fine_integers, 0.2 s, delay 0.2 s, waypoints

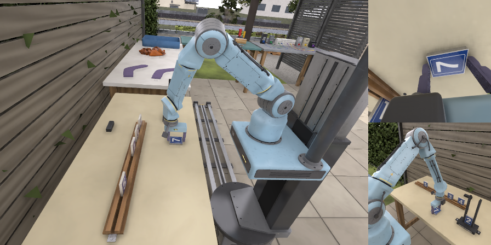R 502 -38 16, 1 1 -100, -100 2 -1, 65. Camera 513 711 596, -8 -84 -54, -100 5 8
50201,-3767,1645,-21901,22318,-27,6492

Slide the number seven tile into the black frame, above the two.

50199,-3767,2245,-22003,22165,-133,5583
